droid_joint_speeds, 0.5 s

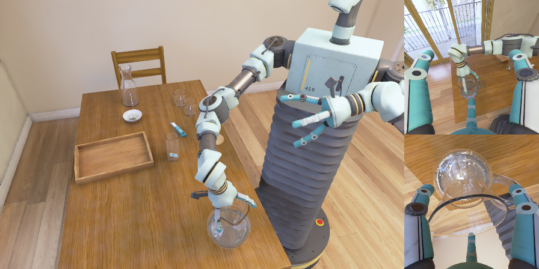R joints 70 18 -72 54 -134 119 -5, 564 -133 185, -29 18 -94, -96 -1 29, 142, tips 0 -82 147, 71 41 147, -71 41 147. L joints 73 36 -52 142 -147 78 -43, 433 -20 519, 50 -79 -35, -70 -61 39, 142, tips 0 82 147, 71 -41 147, -71 -41 147. Torso joints 465. Camera 1119 88 1012, -66 -39 -64, -52 86 0

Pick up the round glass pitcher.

[0.00, 0.00, 0.00, -0.01, 0.00, 0.00, -0.01, 0.00, 0.000, 0.000, 0.000, 0.000, 0.000, 0.000, 0.000, 0.000, 0.000, 0.00, 0.00, 0.00, 0.00, 0.00, 0.00, 0.00, 0.00, 0.000, 0.000, 0.000, 0.000, 0.000, 0.000, 0.000, 0.000, 0.000, 0.000]
